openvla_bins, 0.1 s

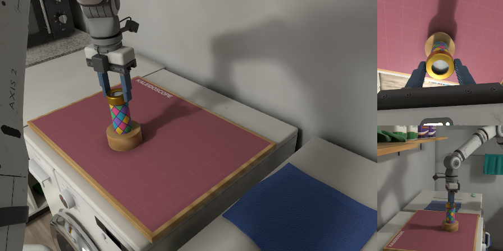R -177 -79 852, 4 82 56, 88 23 -41, 54. Base. Camera 574, -4 -82 -56

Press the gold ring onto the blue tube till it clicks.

128 130 129 128 128 128 94 128 128 128
